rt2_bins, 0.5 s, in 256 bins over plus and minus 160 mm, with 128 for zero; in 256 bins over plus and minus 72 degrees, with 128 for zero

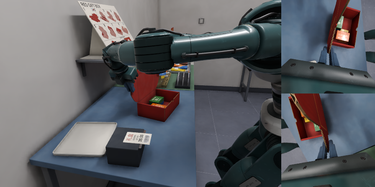R 560 -95 166, -3 33 -94, 100 7 -1, 8. L 536 200 164, 3 -50 -87, -100 -8 1, 9. Base. Camera 67 802 453, 53 -76 -38, -83 -55 -4

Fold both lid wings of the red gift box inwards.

0 128 128 128 128 128 128 245 128 128 128 128 128 128 246 128 128 128
